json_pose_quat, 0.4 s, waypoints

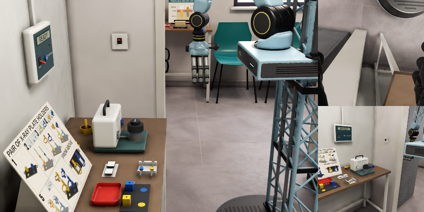R 323 -308 186, 0 0 -100, 0 100 0, 152, tips 0 -92 176, 30 90 178, 0 90 178, -30 90 178. Base. Camera 618 1759 787, -4 -94 -35, -100 5 -1
{"arm": {"position": [0.323, -0.308, 0.186], "rotation": [0.000, 0.000, 1.000, 0.000], "gripper": 0.152, "thumb": [0.000, -0.092, 0.176], "index": [0.030, 0.090, 0.178], "middle": [0.000, 0.090, 0.178], "ring": [-0.030, 0.090, 0.178]}, "base": [0.000, 0.000, 0.000]}

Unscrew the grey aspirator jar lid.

{"arm": {"position": [0.357, -0.291, 0.196], "rotation": [0.001, 0.127, 0.992, 0.001], "gripper": 0.141, "thumb": [0.000, -0.082, 0.176], "index": [0.030, 0.079, 0.178], "middle": [0.000, 0.079, 0.178], "ring": [-0.030, 0.079, 0.178]}}
